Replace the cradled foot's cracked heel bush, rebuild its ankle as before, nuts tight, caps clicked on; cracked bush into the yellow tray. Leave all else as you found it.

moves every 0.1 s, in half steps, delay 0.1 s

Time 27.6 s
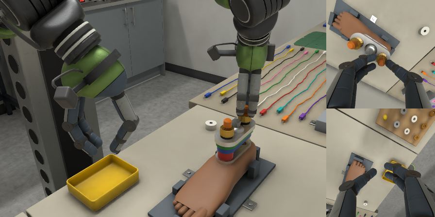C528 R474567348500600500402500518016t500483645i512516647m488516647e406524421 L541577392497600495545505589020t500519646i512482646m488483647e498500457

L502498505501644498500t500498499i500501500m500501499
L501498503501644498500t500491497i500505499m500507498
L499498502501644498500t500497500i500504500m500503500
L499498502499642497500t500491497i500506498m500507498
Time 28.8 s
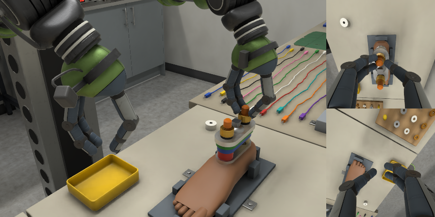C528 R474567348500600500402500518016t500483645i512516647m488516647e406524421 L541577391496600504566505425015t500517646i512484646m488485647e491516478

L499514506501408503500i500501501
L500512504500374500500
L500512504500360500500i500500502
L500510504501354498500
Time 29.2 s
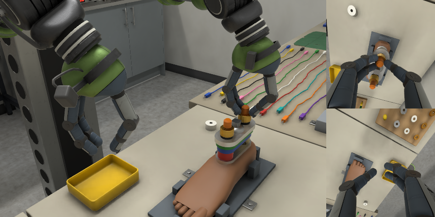C528 R474567348500600500402500517016t500483645i512516647m488516647e406524420 L541578392493600502594507466013t500516645i512486645m488485647e491513473

L500510504501354498500t500497499i500499501m500502499
L498510504501352498500t500493498i500501500m500505498
L498510504501352498500t500490496i500504499m500507497
L497510505501354498500t500489496i500505499m500507498
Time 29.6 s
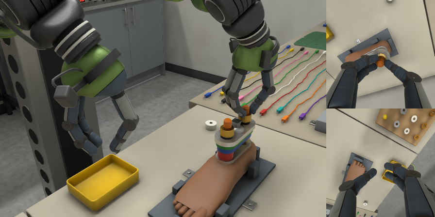C528 R474567348500600500402500517016t500483645i512516647m488516647e406524420 L541578392493600496588508546011t500515645i512488644m488487646e495506462

L495510506503354499500m500507498
L495510506503354499500t500490496i500504499
L493510505504354502500
L493510505504354502500t500490497
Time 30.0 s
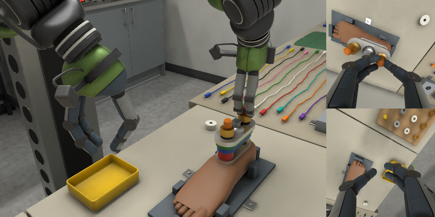C528 R474567348500600499402500517016t500483645i512516647m488516647e406524420 L541578392499600492525508596008t500514644i512490644m488488646e502495453

L492508503501354503500
L492508503502354501500t500488496i500504499m500508497
L492508503501362503500
L490508502501400503500m500507497
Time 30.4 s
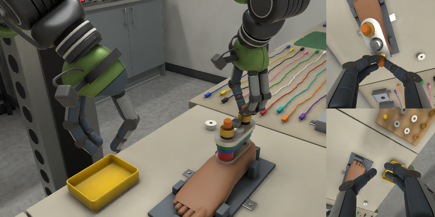C528 R474567348500600500402500517016t500483645i512516647m488516647e406524420 L541578392504600494445507583007t500514644i512490644m488489646e508490451

L493508501501444503500t500489496
Li500503499
Lt500491497i500502500m500507498
hold
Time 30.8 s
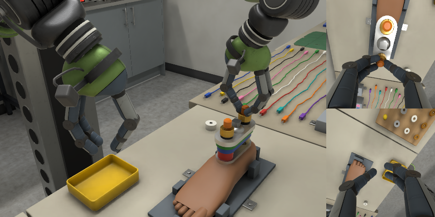C528 R474567348500600499402500518016t500483645i512516647m488516647e406524420 L541578393505600496421506561007t500513644i512490644m488488646e509491453

hold
L494508499500454500500m500506497
L493508496500406500500t500492497
L493510496500370500500t500493498i500501500m500506498
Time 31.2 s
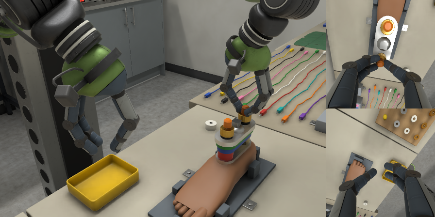C528 R474567348500600500402500518016t500483645i512516647m488516647e406524420 L541578393506600497414506551007t500513644i512490644m488488646e509494455

L493510496499358502500
L494510499499356502500t500493498i500503500
L496510500499354502500m500508497
L496510500499354502500i500502500
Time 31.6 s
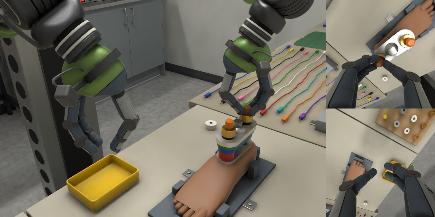C528 R474567348500600500402500518016t500483645i512516647m488516647e406524420 L541577392507600502404507474007t500511643i512489644m488485647e505504466

L497510501499354502500t500495499m500508497
L499510502499354502500t500496499m500508497
L501510503497354501500t500497499i500499500
L503510504497354501500t500499500i500498501m500507498
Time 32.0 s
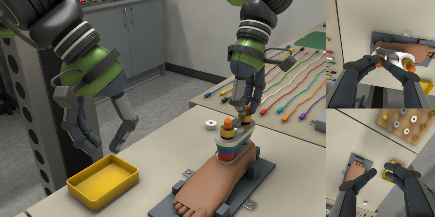C528 R474567348500600500402500518016t500483645i512516647m488516647e406524420 L540577391503600506455507411006t500511643i512491644m488483647e498512475

L500508504497362501500m500506499
L497498505496400500500i500499500m500502499
L495488504496452500500t500501500m500499500
L495488504496524498500t500503500i500496501m500499500
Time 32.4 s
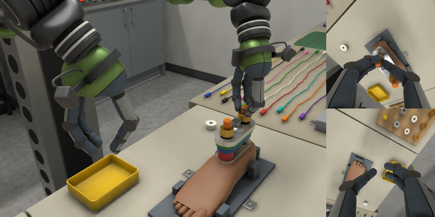C528 R474567348500600500402500517016t500483645i512516647m488516647e406524420 L541577391498600505523506403006t500511643i512493643m488482647e493516480

L494490504498584499500
L494494504500624500500
L494496504500640500500i500498500
L496496503497644501500
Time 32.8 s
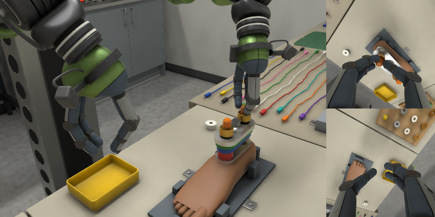C528 R474567348500600500402500518016t500483645i512516647m488516647e406524421 L540576392501600505478505403012t500514643i512489645m488481647e497514477

L496498503497644501500t500499500
L498498504499644502500
L498498504499644502500i500501499
L498496504501642503500
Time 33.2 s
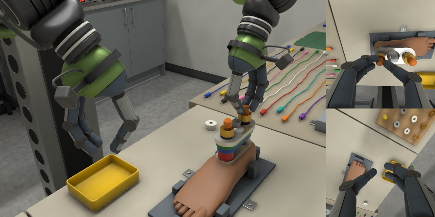C528 R474567348500600500402500518016t500483645i512516647m488516647e406524421 L540576392505600502413505451013t500514644i512487645m488481647e504506468

L498496504501642503500
L497496505502642501500t500498499
L499498506500644500500
L499498506500644500500
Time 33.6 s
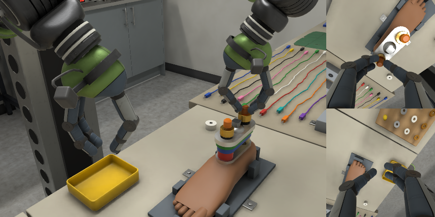C528 R474567348500600500402500518016t500483645i512516647m488516647e406524421 L540576392505600498405505532012t500514644i512488644m488481647e509495456

L501496507502644501500
L502496505502644501500t500498499
L502496505502644501500
L502496505500644500500
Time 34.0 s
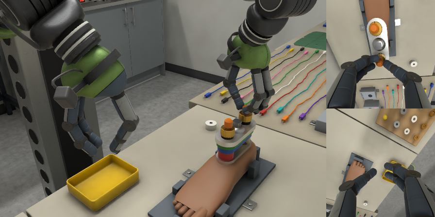C528 R474567348500600500402500518016t500483645i512516647m488516647e406524421 L541576392502600495460505592012t500513643i512488644m488481647e506490450

L500496504501642498500
L500498504501642498500t500498500
L501498503501642498500
L501498503501644498500
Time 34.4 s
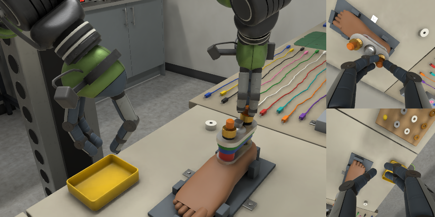C528 R474567348500600500402500518016t500483645i512516647m488516647e406524421 L541576392498600495541505591011t500513643i512488644m488481647e498500456

L501498503501644498500t500504502i500497503m500505499
L501498503501644498500t500498500i500498502m500506498
L500498500499644497500t500490496i500505499m500512496
L499500497498644499500t500481490i500513494m500516493
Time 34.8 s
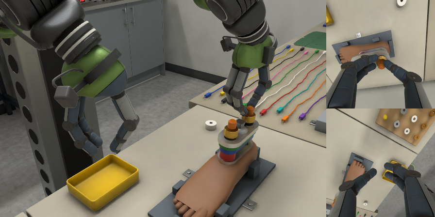C528 R474567348500600500402500517016t500483645i512516647m488516647e406524421 L541576393495600499595505531012t500515644i512486646m488485646e492510468

L498500495498644499500t500483492i500511495m500511495
L495500493497644501500t500488495i500505498m500507497
L492502489497636501500t500496500i500496503m500503500
L492508489497598501500
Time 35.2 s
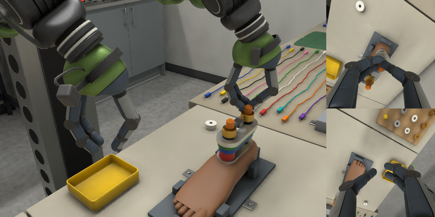C528 R475567349500600499402500517016t500483645i512516647m488516647e406524421 L542576394496600504587505450000t500507641i512496641m488489644e490516478

L490512488498552504500t500500501
L488516489t500502502i500497502m500504500
L487518491t500504502i500497501m500503500
L486516488t500505503i500497501m500502500
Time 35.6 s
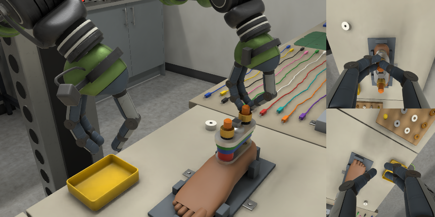C528 R475567349500600499402500517016t500483645i512516647m488516647e407524421 L543577393497600505566505425000t500505641i512492645m488487646e491516479

L484514487t500506503i500497501m500502500
Lm500502500
Lt500506503i500498501m500502501
Lt500506503
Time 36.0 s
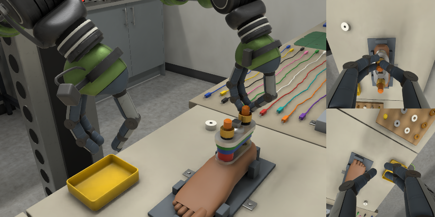C528 R475567349500600499402500517016t500483645i512516647m488516647e407524420 L543577393497600505566505425002t500506642i512489646m488486646e491516479

Lt500505502m500502500
L484512492499476502500t500505502i500498500m500502500
L485514495499434502500
L485512495499392502500
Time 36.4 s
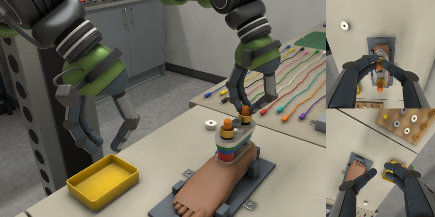C528 R475567348500600499402500518016t500483645i512516647m488516647e406524420 L543577393497600504570505429007t500509644i512487646m488484646e491516478

L487512495499366502500
L489512495499356502500
L492512498499354502500
L495512502500354500500
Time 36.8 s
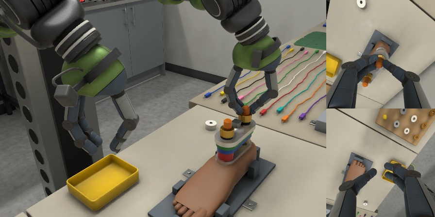C528 R474567348500600500402500518016t500483645i512516647m488516647e406524420 L541577392494600500600506493010t500513645i512486646m488486646e492511470

L495512504502352501500t500499500i500501500
L495512506502352501500i500502500
L495510506501352503500t500498500i500503500
L491510509501354503500t500499500i500504499m500501500
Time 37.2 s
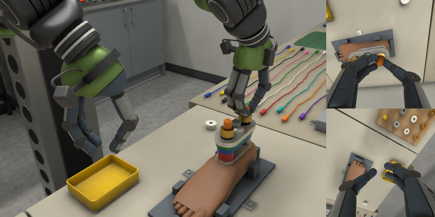C528 R474567348500600500402500518016t500483645i512516647m488516647e406524420 L542577392496600494572507569011t500513644i512485647m488487646e497502458

L491510509501354503500i500503499
L489510508503354504500
L490510506503354504500t500499501
L488510505502352505500t500497500i500504498m500501499
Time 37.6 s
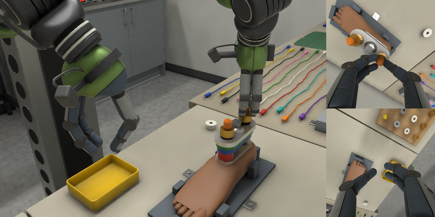C528 R474567348500600500402500517016t500483645i512516647m488516647e406524421 L542577392502600493497507600011t500514644i512485647m488487646e505492451

L489510503500352504500t500496500m500502500
L490510502498352504500
L491510500499354502500t500495499i500505498m500502499
L491510500499354502500m500502499
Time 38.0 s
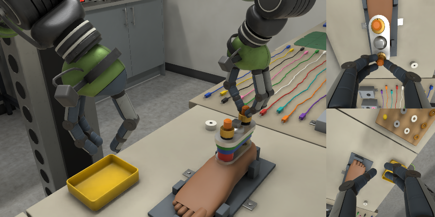C528 R474567348500600500402500517016t500483645i512516647m488516647e406524420 L541577392506600496424507564010t500514644i512485647m488488646e509493454

L492510498498354504500t500496500i500505499m500502499
L494510499498354504500
L494510499498354504500t500496500m500504499
L496512500498354504500t500498500i500506498m500503499
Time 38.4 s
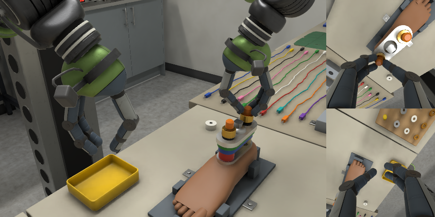C528 R474567348500600500402500518016t500483645i512516647m488516647e406524420 L541577392508600501401508487010t500512644i512484647m488486646e506503465

L497512501498354504500t500499500i500505498
L498512504498354504500m500502499
L500510504499354502500t500500501i500504499
L500510504499354502500t500500501m500501500
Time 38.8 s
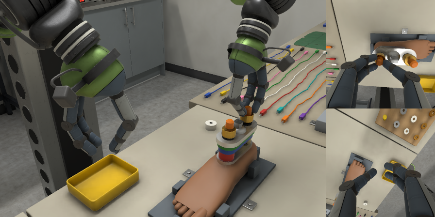C528 R474567348500600500402500518016t500483645i512516647m488516647e406524420 L541577391504600505444507418010t500513644i512484647m488487646e498512475

L501510507499354502500i500503499
L501506507496374503500i500502499
L501496507495418502500t500499500i500500499
L501490507496482500500t500501500i500498500m500498500
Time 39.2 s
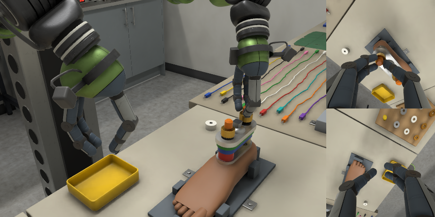C528 R474567348500600500402500518016t500483645i512516647m488516647e406524420 L541577391499600505518505402010t500513645i512485647m488487646e493516480

L499490506500552500500t500503499i500497500m500497499
L495492504500602500500t500502499
L495496502500630500500m500498500
L495496502499640502500
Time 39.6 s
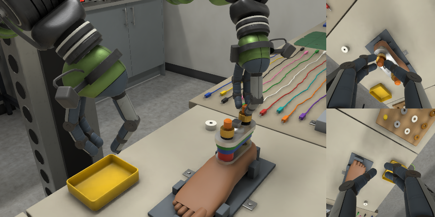C528 R475567348500600500402500517016t500483645i512516647m488516647e406524421 L541576392501600505490505401016t500516644i512482647m488484646e495515479

L497496501499644502500
L497498501499644502500
L496498503499644502500
L498498504499644502500t500501501
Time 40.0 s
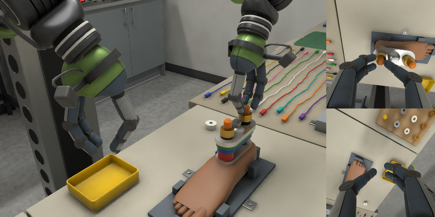C528 R474567348500600500402500518016t500483645i512516647m488516647e406524421 L540576392505600503420505441016t500516644i512482647m488484646e503507470

L497496505501644503500t500502501m500499500
L497496505501644503500i500501500
L497496505501644503500
L497496505502644501500
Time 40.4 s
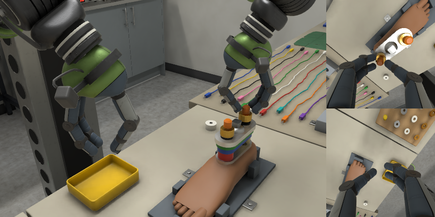C528 R474567348500600500402500518016t500483645i512516647m488516647e406524421 L541576392505600499402505520018t500517645i512482647m488483646e508496458

L498496504502642501500
L497496505500642500500
L500496504500642500500
L499498506500644500500
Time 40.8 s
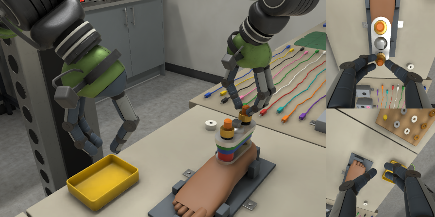C528 R474567348500600500402500518016t500483645i512516647m488516647e406524421 L541576392502600495449505586018t500518645i512483647m488483646e507491451

L500498504503644499500
L501498507503622499500
L499498506503580499500
hold
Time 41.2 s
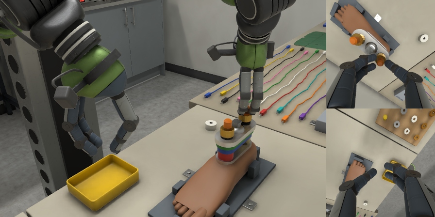C528 R474567348500600500402500518016t500483645i512516647m488516647e406524421 L541576392499600495524505597018t500518645i512483647m488483646e500497454

hold
hold
hold
L499498502498546499500
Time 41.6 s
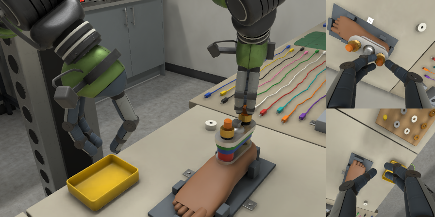C528 R474567348500600500402500518016t500483645i512516647m488516647e406524421 L541576392498600496533504594018t500518645i512483647m488483646e500497454

L501498503498592499500
L501498503500628500500
L501496503500640500500t500498501i500503500m500503501
L501498503501642498500t500494498i500505498m500504499
